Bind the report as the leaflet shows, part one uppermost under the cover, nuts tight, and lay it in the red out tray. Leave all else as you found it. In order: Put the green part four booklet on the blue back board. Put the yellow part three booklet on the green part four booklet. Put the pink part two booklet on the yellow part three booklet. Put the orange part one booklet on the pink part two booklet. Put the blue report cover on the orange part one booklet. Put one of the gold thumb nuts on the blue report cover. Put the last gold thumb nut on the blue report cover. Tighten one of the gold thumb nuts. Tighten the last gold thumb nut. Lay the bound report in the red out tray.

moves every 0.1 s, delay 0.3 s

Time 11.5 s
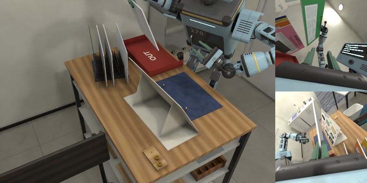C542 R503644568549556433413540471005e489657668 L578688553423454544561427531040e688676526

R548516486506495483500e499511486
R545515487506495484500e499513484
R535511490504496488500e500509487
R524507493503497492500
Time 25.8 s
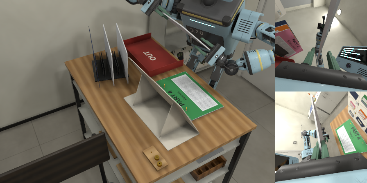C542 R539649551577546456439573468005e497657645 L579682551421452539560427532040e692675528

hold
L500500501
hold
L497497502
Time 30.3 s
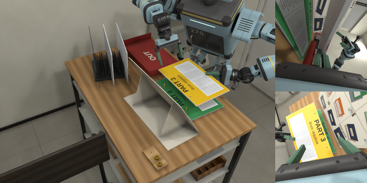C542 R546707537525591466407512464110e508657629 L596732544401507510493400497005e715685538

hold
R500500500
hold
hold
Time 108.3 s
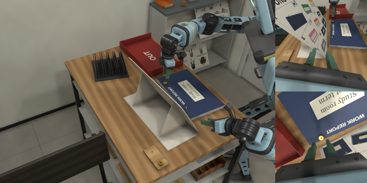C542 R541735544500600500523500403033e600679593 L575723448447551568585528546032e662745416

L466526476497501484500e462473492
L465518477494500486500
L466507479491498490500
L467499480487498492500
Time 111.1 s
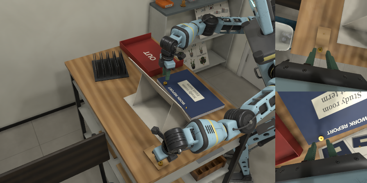C542 R540738544500600500532500405033e600681593 L524742414484594531587499549032e602701428

R500514500500499500500 L500510500500500500467
R500511500
R499508500
hold
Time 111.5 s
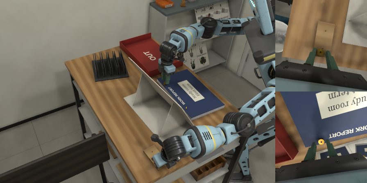C542 R540746544500600500542500409033e600686593 L524752414484594531588499548032e603705429

hold
R500500499500500500467
hold
hold
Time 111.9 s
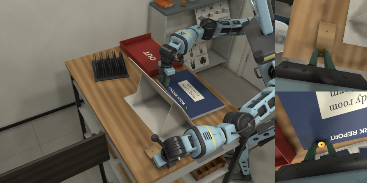C542 R540749544500600500543500410033e600687593 L523752414483594531588500548020e603705429

hold
hold
hold
L501505500
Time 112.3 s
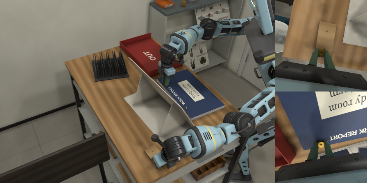C542 R541749544500600500543500410020e600687593 L523752414483593531588500548020e603705429

L501496500
L501485500
L502468500501500501500
L505458500501500503500
L511462498503498507500
L516470497505497510500
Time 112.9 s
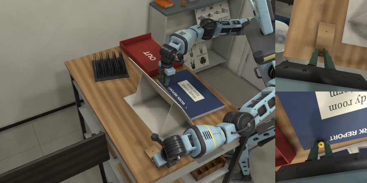C542 R541749544500600500543500410020e600687593 L524748414484594531588499548020e603704428

R499500500 L521474498506498512500e538517469
L525473500506498513500
L530473508504500509500
L533475519501503503500
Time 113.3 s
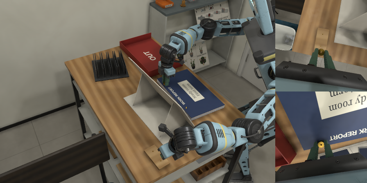C542 R541749544500600500543500410020e600687593 L528733414474590534586506550020e611708420

L535478527499505499500
L536480530498506497500e525488483
L537480532497507496500e526476481
L537480532497507495500e522475485
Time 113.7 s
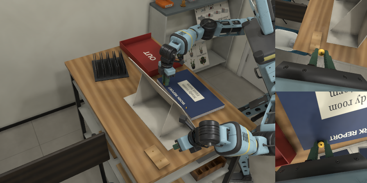C542 R541749544500600500543500410020e600687593 L543721419463585538586515550020e631712407

L536481532497507495500e517475489
L535483533497507495500e513477492
L527491535498506496500
L515504537499506496500
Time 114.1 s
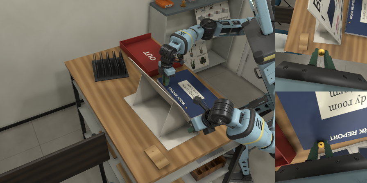C542 R541749544500600500543500410020e600687593 L558713431471588537590512542020e639705402

L505517540499505496500
L498524543499505497500e480513510
L495527544500505498500e479513512
L494527542500504498500
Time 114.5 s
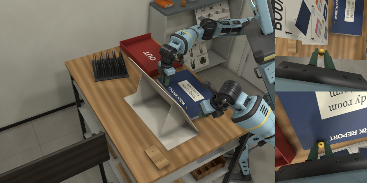C542 R541749544500600500543500410020e600687593 L570710447480591535594508532020e640700400

L494529543500504497500
L494529543499504497500
L495528543499504498500
L495528543500504498500
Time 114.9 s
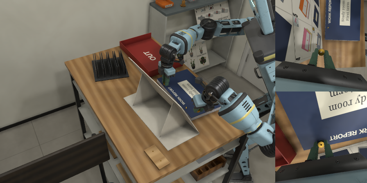C542 R541749544500600500543500410020e600687593 L568723468487593536597504525020e627710409

L495524538500504498500
L497518528499503498500
L498511516
hold
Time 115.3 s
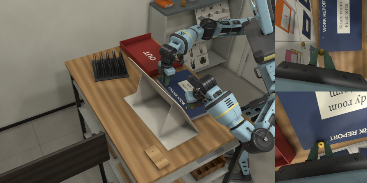C542 R541749544500600500543500410020e600687593 L567733485493593535598500519020e619718417

L500501501
hold
hold
hold
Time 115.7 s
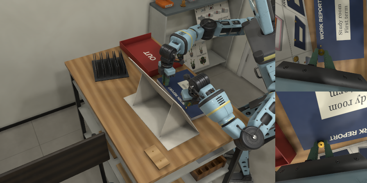C542 R541749544500600500543500410020e600687593 L566739493495594535599499517020e615721423

hold
L500500499
hold
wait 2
L499504504
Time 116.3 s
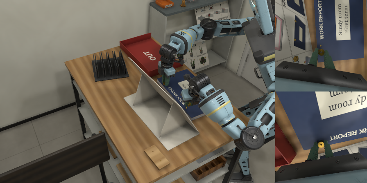C542 R541749544500600500543500410020e600687593 L566739493495594535599499517020e615721423

L497508508
L497512510
L497513509
L498512506
L499508502
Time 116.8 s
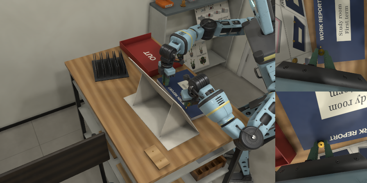C542 R541749544500600500543500410020e600687593 L565741495495594535599499517020e614723424

hold
L500501500
hold
hold
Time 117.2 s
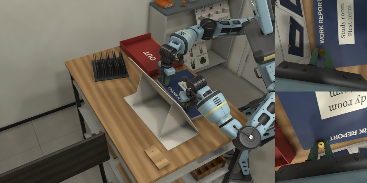C542 R541749544500600500543500410020e600687593 L564746497495594535599499517020e614725425

L500501500
L500502500
L500505500
L500506500
L500505500
L499504500
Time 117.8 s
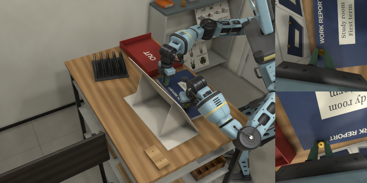C542 R541749544500600500543500410020e600687593 L564746497495594535599499517020e614725425

hold
L500501500
hold
hold
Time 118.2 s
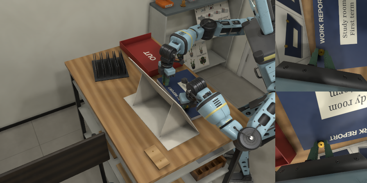C542 R541749544500600500543500410020e600687593 L564748497495594535599499517020e615726425

L500501500500500500513
hold
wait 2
L500500500498500500500
L500500500495501499500
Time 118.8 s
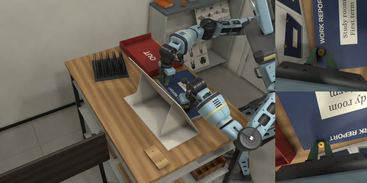C542 R541749544500600500543500410020e600687593 L565748497495594535599499517033e615726425

L500501500491501499500
L501501500487501498500
L501501500485502497500e481490514
L501501499484502497500e480484513
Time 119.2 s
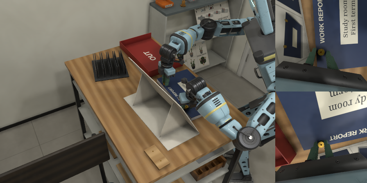C542 R541749544500600500543500410020e600687593 L565749497496595530599499516033e613725427

L500500499485501498500e483483511
L500500499489501499500
L500500499494501499500e493492505
hold
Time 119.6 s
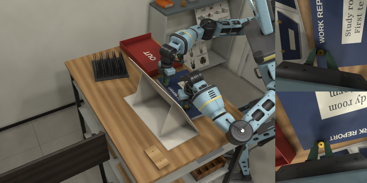C542 R541749544500600500543500410020e600687593 L565749497500600508599499514033e605720433

L500500500
L500500500500500500500
hold
L500500501
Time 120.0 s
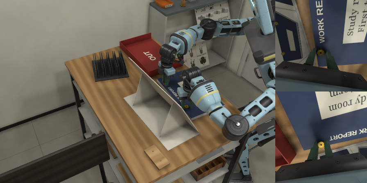C542 R541749544500600500543500410020e600687593 L565749497501600500599499513033e603718434

Le499496499
L499500501500500500467
L499500500
hold
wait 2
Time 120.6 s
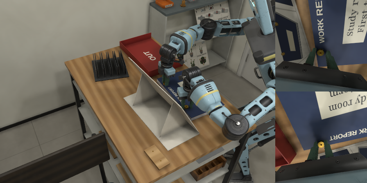C542 R541749544500600500543500410020e600687593 L565749497501600500599499513031e603717434

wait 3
R499500500500512500500 L501500500500512500500e499488495
R499500500500534500500 L500500500500534499500e497474491
R499500500500548500500 L501500500501548499500
R499500500500553500500 L501500500501553498500e499490497
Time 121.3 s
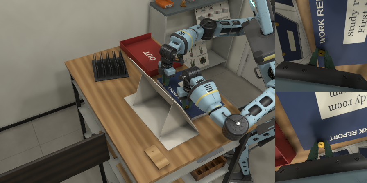C542 R541749544500600500543500410020e600687593 L565749497501600500599499513020e603717434

R499500501500554500500e501495501 L501500500501554498500
R499500501500554500500 L501500500500553498500
R499500501500554500500 L501500500500553498500
R499500501501554500500 L501500500500554498500
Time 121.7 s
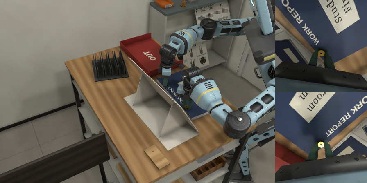C542 R541749544500600500481500402020e600687593 L565749497500600500588499452020e602709431

R499500501501553500500 L501500499500554498500e499494499
R499500501500553500500 L501500499500553498500
R500500501500554500500 L501500499500553498500
R500500501501554500500 L501500499500553499500
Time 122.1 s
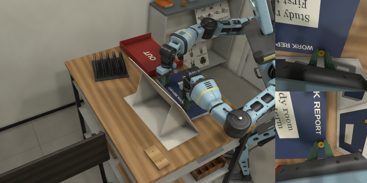C542 R540749544500600500411500454020e600685592 L565749497500600500515500401020e602707431

R500500501501554500500 L501500499500553499500
R500500501501553500500 L501500499500553499500e500495498
R500500501500553500500e500493498 L501500499500553498500
R500500501500553500500 L501500498500552498500
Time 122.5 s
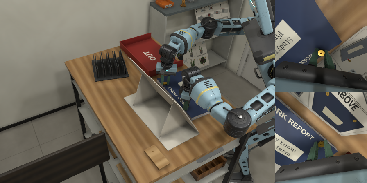C542 R540749544500600500403500523020e600685592 L565749497501600500447500415020e602706431

R500500501500553500500 L501500498501553499500
R500500501500553499500 L501500498501554499500
R500500501500552499500 L500500498500553498500
R500500501500553500500 L500500498500553498500e499494500
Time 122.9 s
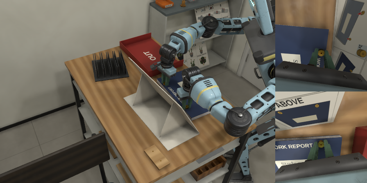C542 R540749544500600500459500591020e600682592 L565750497501600500401501490020e602704430

R500500500501554500500 L500500498500553499500
R500500500500553500500 L500500498500553499500
R500500500500552500500 L500500499500553499500
R500500500500552499500 L500500499500553499500
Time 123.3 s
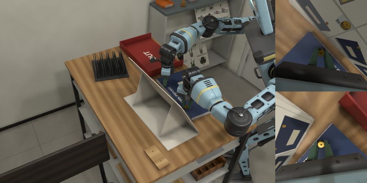C542 R540749544500600500527500596020e600682591 L565750497501600500418501557020e601703430

R500500500500553499500 L500500499500553499500e499495500
R500500500500553500500 L500500499500553499500
R500500500500553500500 L499500499500553499500
R500500500500553500500 L500500499501553499500
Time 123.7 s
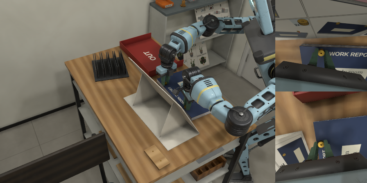C542 R540749544500600500593500538020e601680590 L565750497501600500495500600020e601702430

R500500500500541500500 L500500499501541499500
R500500500500519499500 L500500500500519499500
hold
hold
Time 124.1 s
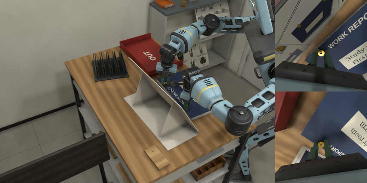C542 R540749544500600500592500461020e601679590 L565750497501600500567500574020e601701429

R499500500500500500510 L500500500500500500510
R499500500500500500509
hold
R501500499
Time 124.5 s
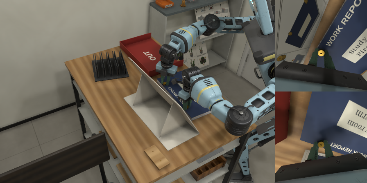C542 R540749544500600500588500452021e601679590 L565750497501600499574499568022e601701430

R501500499500496500500 L500500500500496500500
R500500500500477500500 L500500500500478500500e500498500
R500500500500458500500 L500500500500458501500
R500500500500450500500 L499500500499449501500
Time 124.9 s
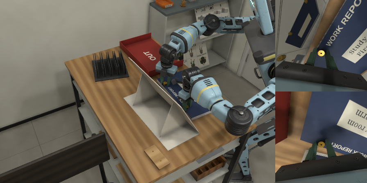C542 R540749544500600500588500453029e601679590 L565750497501600499573499568030e601701430

R500500500500447500500 L500500500499447500500
R500500501500447500500 L500499500499448501500e500500500
R500500500500447500500 L500500500499447501500
R500500500500448500500 L500500500499447501500
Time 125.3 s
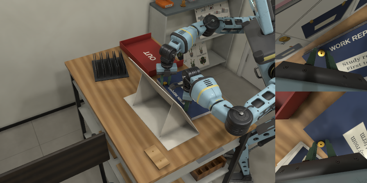C542 R540749544500600500597500523029e601681590 L565750497501600500510500600030e601702430

R500501500500447500500 L500500500500447501500
R500501500500447500500 L500500500500447501500e500501500
R500500500500447501500 L500500500499447500500
R500499500500448501500 L500500500499448500500
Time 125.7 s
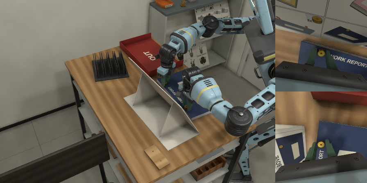C542 R540749544501600500550500587029e600682591 L565749497501600500434501576030e602703430

R499500500500447500500e500501499 L500500500499447501500
R500501500500447500500 L500500500499447501500
R500500500500448500500 L500500500499448501500e500500500
R500499500500447500500 L500500500499447501500
